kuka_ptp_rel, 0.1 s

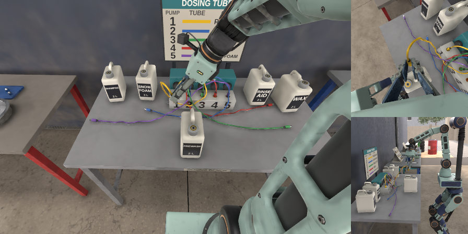R joints 2 1 4 116 33 59 -93, 429 148 1076, 11 48 -87, 98 -21 2, 13. Torso joints 316. Base. Camera -2 138 1450, 66 2 -75, 3 -100 0

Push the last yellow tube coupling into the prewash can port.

PTP_REL {A1 2.90, A2 -0.23, A3 -2.93, A4 2.98, A5 3.92, A6 2.58, A7 -8.02}
GRIP(0.0)
